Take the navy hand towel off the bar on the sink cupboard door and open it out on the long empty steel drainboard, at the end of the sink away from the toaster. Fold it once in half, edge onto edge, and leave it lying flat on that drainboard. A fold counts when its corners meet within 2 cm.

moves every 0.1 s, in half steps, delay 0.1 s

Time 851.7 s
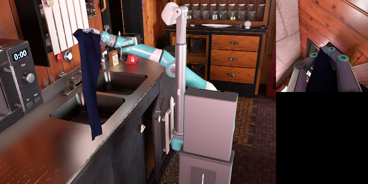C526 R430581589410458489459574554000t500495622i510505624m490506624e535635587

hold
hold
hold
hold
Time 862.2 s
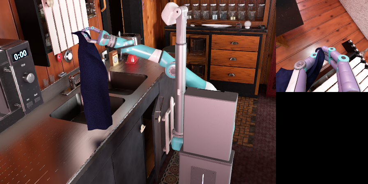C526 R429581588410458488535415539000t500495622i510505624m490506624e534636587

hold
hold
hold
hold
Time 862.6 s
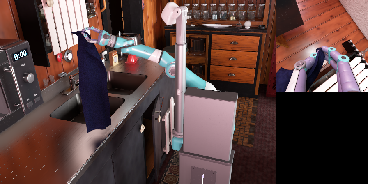C526 R429581588410458488535415539000t500495622i510505624m490506624e534636587

hold
hold
hold
hold
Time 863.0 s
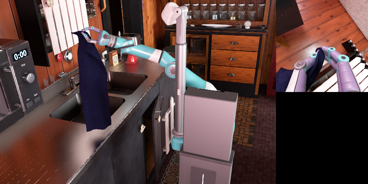C526 R429581588410458488535415539000t500495622i510505624m490506624e534636587

hold
hold
hold
hold
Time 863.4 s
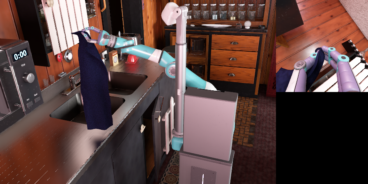C526 R429581588410458488535415539000t500495622i510505624m490506624e534636587

hold
hold
hold
hold
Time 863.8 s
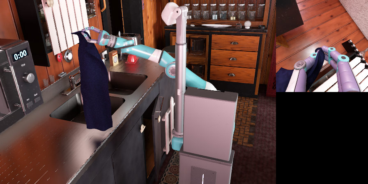C526 R429581588410458488535415539000t500495622i510505624m490506624e534636587

hold
hold
hold
hold
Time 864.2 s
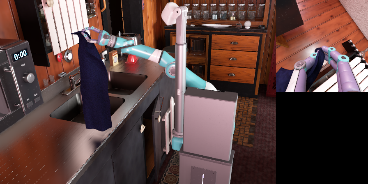C526 R429581588410458488535415539000t500495622i510505624m490506624e534636587

hold
hold
hold
hold
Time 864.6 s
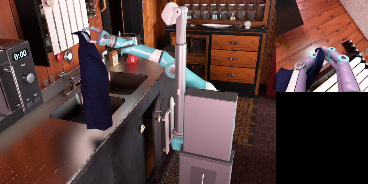C526 R429581588410458488535415539000t500495622i510505624m490506624e534636587

hold
hold
hold
hold
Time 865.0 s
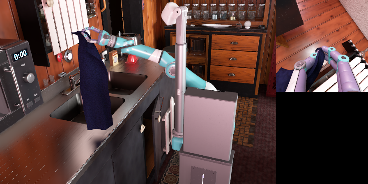C526 R429581588410458488535415539000t500495622i510505624m490506624e534636587

hold
hold
hold
hold
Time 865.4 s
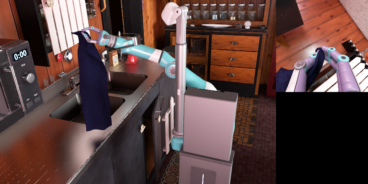C526 R429581588410458488535415539000t500495622i510505624m490506624e534636587

hold
hold
hold
hold
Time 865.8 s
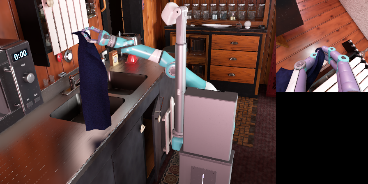C526 R429581588410458488535415539000t500495622i510505624m490506624e534636587

hold
hold
hold
hold
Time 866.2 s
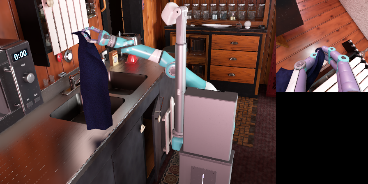C526 R429581588410458488535415539000t500495622i510505624m490506624e534636587

hold
hold
hold
hold
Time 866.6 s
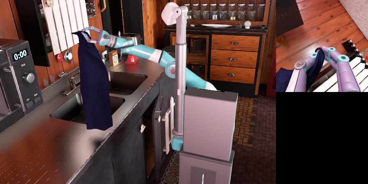C526 R429581588410458488535415539000t500495622i510505624m490506624e534636587

hold
hold
hold
hold
hold
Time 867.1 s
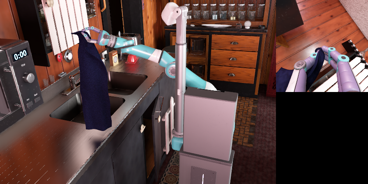C526 R429581588410458488535415539000t500495622i510505624m490506624e534636587

hold
hold
hold
hold
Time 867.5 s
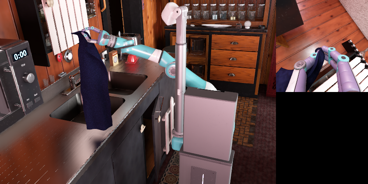C526 R429581588410458488535415539000t500495622i510505624m490506624e534636587

hold
hold
hold
hold
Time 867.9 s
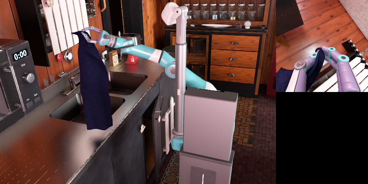C526 R429581588410458488535415539000t500495622i510505624m490506624e534636587

hold
hold
hold
hold
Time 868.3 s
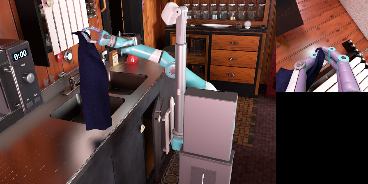C526 R429581588410458488535415539000t500495622i510505624m490506624e534636587

hold
hold
hold
hold
hold
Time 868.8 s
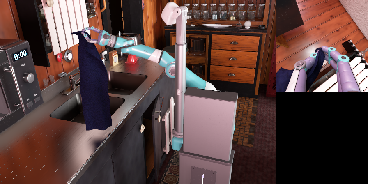C526 R429581588410458488535415539000t500495622i510505624m490506624e534636587

hold
hold
hold
hold
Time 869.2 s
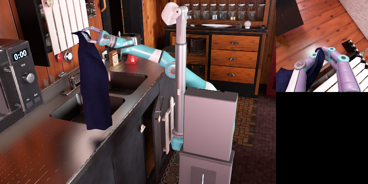C526 R429581588410458488535415539000t500495622i510505624m490506624e534636587

hold
hold
hold
hold
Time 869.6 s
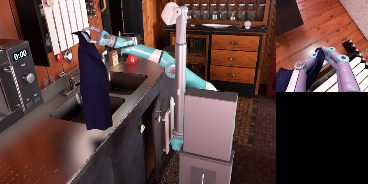C526 R429581588410458488535415539000t500495622i510505624m490506624e534636587

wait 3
R484492504502500500500
R484492504502502500500
R484492506504502500500
R484492506506502500500
R484492506506502502500
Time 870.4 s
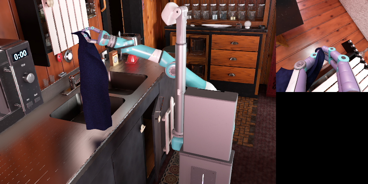C526 R429581588410458488535414537000t500495622i510505624m490506624e534636587

R482492506506502502500
R482492506508504502500
R482492506510504502500
R484492506510504502500
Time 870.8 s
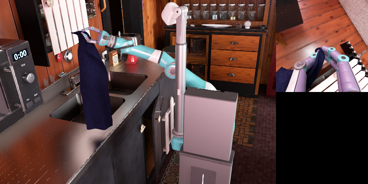C526 R429581588410457488538413532000t500495622i510505624m490505624e533637588

R484492506510506502500
R482492506512506502500
R482492506512506502500
R482494508512508502500
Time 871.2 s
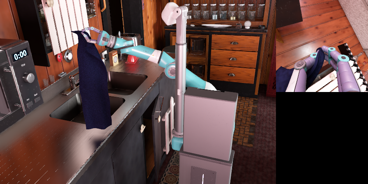C526 R429581589411456488540411523000t500495622i510505624m490505624e533638588

R482492508514508504500
R482492506514508504500
R482494508512508502500
R482492506512506502500
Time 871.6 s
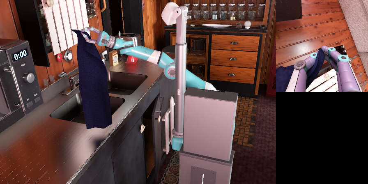C526 R428581589411455489544411512000t500495622i510505624m490505624e533638588

R484492506512506502500
R482492508510506502500
R482492506508506502500
R482492506508504502500
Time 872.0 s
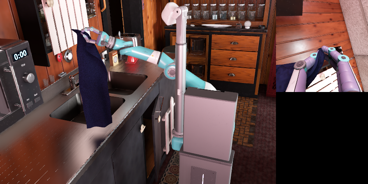C526 R428581590412454490546411503000t500495622i510505624m490505624e532638588

R484492506506504502500
R484492506506504502500
R484492506506502502500
R482492506504502500500
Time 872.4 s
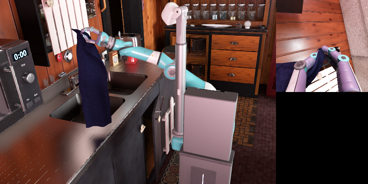C526 R428581590412453490547412498000t500495622i510505624m490505624e532638588

hold
R482492504502500500500
R484492504
hold
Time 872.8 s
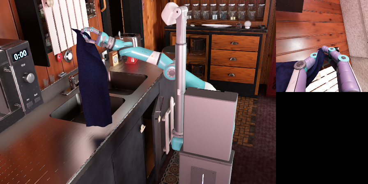C526 R428581590412453490548412496000t500495622i510505624m490505624e532639588

hold
hold
hold
hold
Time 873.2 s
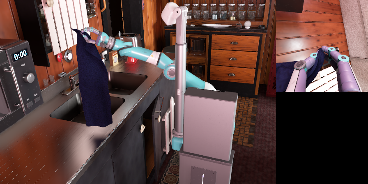C526 R428582590412453490548412496000t500495622i510505624m490505624e532639588

hold
hold
hold
hold
hold
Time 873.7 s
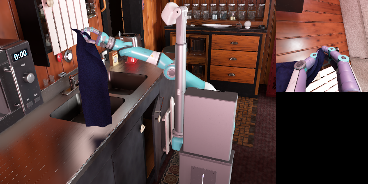C526 R428582590412453490548412496000t500495622i510505624m490505624e532639588

hold
hold
hold
hold
hold
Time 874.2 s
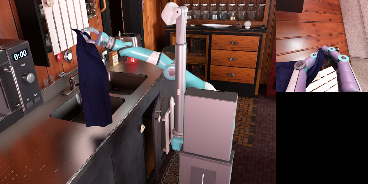C526 R428582590412453490548412496000t500495622i510505624m490505624e532639588

hold
R484492504498500500500
R484492504496498498500
R484494504494496498500
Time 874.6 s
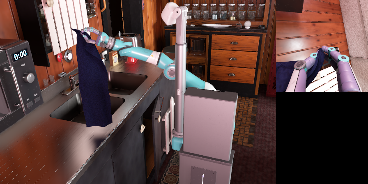C526 R428582590412453490547412497000t500495622i510505624m490505624e532638588

R484494504490494496500
R484494502488492496500
R486494498486492496500
R486496498484492496500
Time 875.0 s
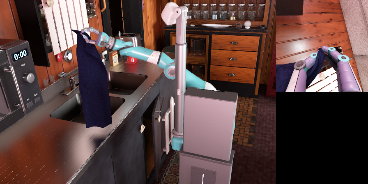C526 R428582589412455490545411507000t500495622i510505624m490505624e533637587

R486498500484490496500
R488496502484490496500
R488496502484490494500
R488496498484492494500
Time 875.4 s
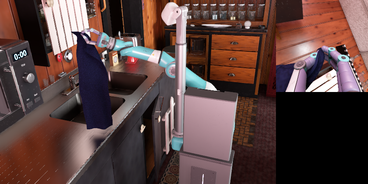C526 R429583588411456489541411521000t500495622i510505624m490505624e535635587

R488498498484492494500
R486500502486492496500
R486502504486492496500
R486508506488494496500
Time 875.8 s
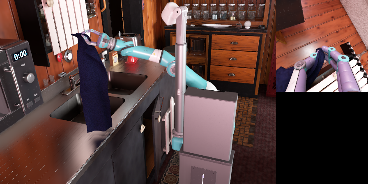C526 R428584587410458488536413532000t500495622i510505624m490505624e536634587

R488512508490496496500
R486518512494498498500
R486524516496500498500
R483526522
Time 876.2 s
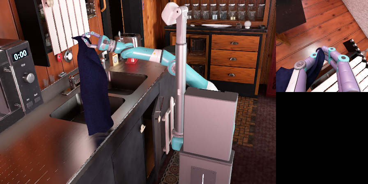C526 R428589589409459489534414538000t500495622i510505624m490505624e537632587

R483526526498502498500
R483528528498504498500
R483528532500506498500
R483528534500506496500
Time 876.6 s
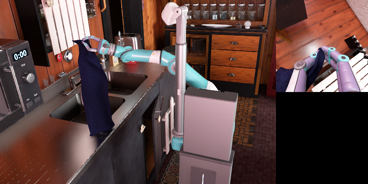C526 R427595594409460492534414537000t500495622i510505624m490505624e538633588

R485530536498506496500
R487532538498506498500
R489532542496506498500
R491534544496506496500
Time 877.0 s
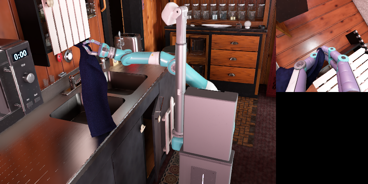C526 R426602601408462496534414537000t500495622i510505624m490506624e537633590

R493536544496508496500
R493536544496508496500
R493534544496508496500
R493532538496506496500
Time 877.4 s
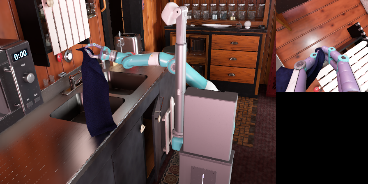C526 R426610610407464502534414538000t500495622i510505624m490506624e538633593

R493528534496506496500
R493520526
R492514518498502498500
hold
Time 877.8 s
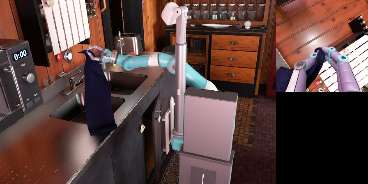C526 R426614615406466506534414538000t500495622i510505624m490506624e538634594

R492502506
hold
hold
hold
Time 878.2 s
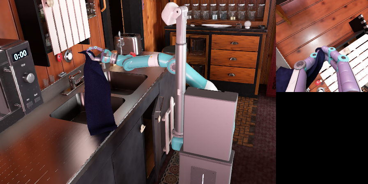C526 R426614615406466506534414538000t500495622i510505624m490506624e538634594

hold
R494502502
hold
R494502504
